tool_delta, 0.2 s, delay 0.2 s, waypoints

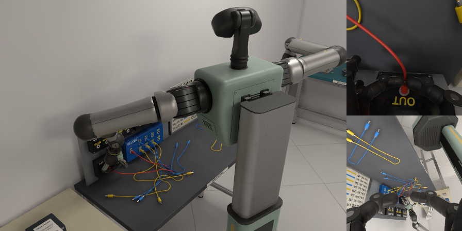R 505 743 1622, -53 82 -23, 39 0 -92, 16, tips 0 -18 129, 23 101 130, 0 16 131, -23 102 129. L -334 1004 1290, -23 94 25, -70 3 -72, 1, tips 0 11 129, 23 -77 145, 0 -7 131, -23 -78 145. Base. Camera 1077, -1 47 88, 100 2 0

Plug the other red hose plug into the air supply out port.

R499498501500499500500t500499500i500502499m500500500r500500500 L502498500501500499501t500490494i500500500m500516490r500499500 B500500500
